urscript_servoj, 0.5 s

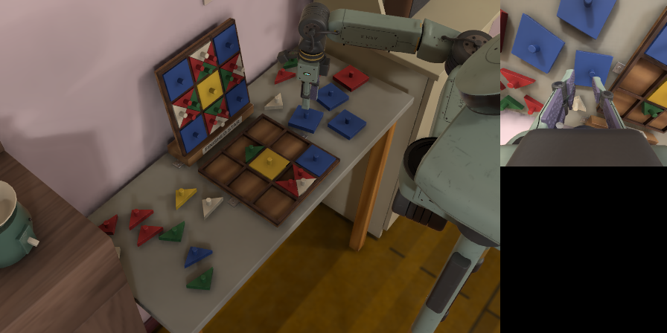R joints 80 103 -85 106 -75 92 4, 658 -202 70, 0 1 -100, -40 92 1, 30. Torso joints 592. Base. Camera 56 736 1133, 41 -48 -77, -77 -64 -1
servoj([1.3880, 1.8064, -1.4753, 1.8472, -1.3107, 1.5977, 0.0644])
rq_move(191)
set_torso([0.592])
set_base([0.000, 0.000, 0.0000])

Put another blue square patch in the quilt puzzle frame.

servoj([1.4835, 1.7800, -1.4983, 1.7017, -1.3568, 1.6208, -0.2047])
set_base([0.000, 0.000, -0.0001])
